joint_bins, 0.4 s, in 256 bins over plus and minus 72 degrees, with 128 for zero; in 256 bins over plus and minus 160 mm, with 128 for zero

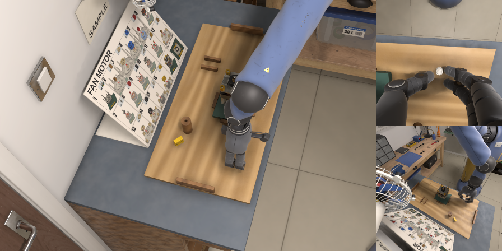R joints -26 126 8 117 -56 18 84, 602 -551 46, 0 0 -100, 65 76 0, 21, tips 0 -22 177, 15 21 179, -15 21 178. Torso joints 573. Base. Camera 862 11 1330, -11 -49 -87, -92 37 -10

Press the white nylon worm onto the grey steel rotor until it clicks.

127 128 127 128 130 127 128 34 128 128 128 128 128 128 128 128 128 128 128 128 128
